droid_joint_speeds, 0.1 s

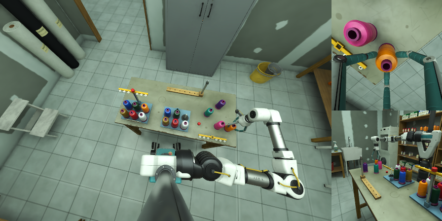R joints 112 107 -109 106 -96 91 -96, 315 -549 89, 0 0 -100, 11 -99 0, 51, tips 0 -33 199, 27 16 200, -28 16 200. Torso joints 334. Base. Camera 72 -10 1033, 36 2 -93, 3 -100 -1

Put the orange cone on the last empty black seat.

[0.00, 0.00, 0.00, 0.00, 0.00, 0.00, 0.00, 0.80, 0.000, 0.083, -0.019, -0.093, -0.052, -0.029, 0.092, -0.052, -0.029, 0.000, 0.000, 0.000, 0.00]
